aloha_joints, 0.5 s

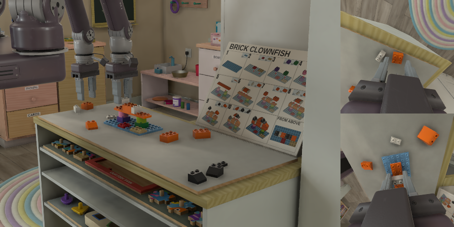R joints -32 47 30 72 0 31 -60, 441 50 92, 0 0 -100, 100 5 0, 31. L joints 17 51 23 88 0 19 86, 450 307 59, 0 0 -100, 97 22 0, 46. Torso joints 794. Base. Camera -455 -1345 472, 60 76 -25, 79 -62 -1
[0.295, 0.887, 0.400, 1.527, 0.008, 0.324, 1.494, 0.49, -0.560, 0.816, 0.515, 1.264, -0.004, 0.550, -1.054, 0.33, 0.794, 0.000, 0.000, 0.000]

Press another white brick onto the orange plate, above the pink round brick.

[0.295, 0.887, 0.400, 1.528, 0.008, 0.324, 1.494, 0.49, -0.556, 0.839, 0.525, 1.256, -0.005, 0.523, -1.057, 0.00, 0.794, 0.000, 0.000, 0.000]
